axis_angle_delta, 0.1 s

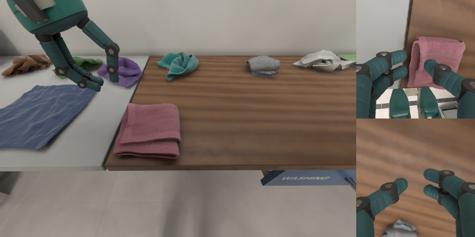R 420 -380 942, 0 0 -100, -34 94 0, 20, tips 0 -19 145, 12 19 147, -12 18 146. L 428 152 911, 4 -26 -97, 13 -96 26, 21, tips 0 19 145, 12 -19 147, -12 -18 147. Base. Head 0 45. Camera 189 0 1034, 71 0 -71, 0 -100 0

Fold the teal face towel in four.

right position: 0.0 0.0 0.0; thumb: 0.0 -0.1 0.0; index: 0.0 0.1 0.0; middle: 0.0 0.0 0.0
left position: 0.9 -0.6 0.9; rotation: 0.89 0.14 0.44 3.6; thumb: 0.0 0.0 0.0; index: 0.0 -0.1 0.0; middle: 0.0 0.0 0.0
base: 0.0 0.0 0.0
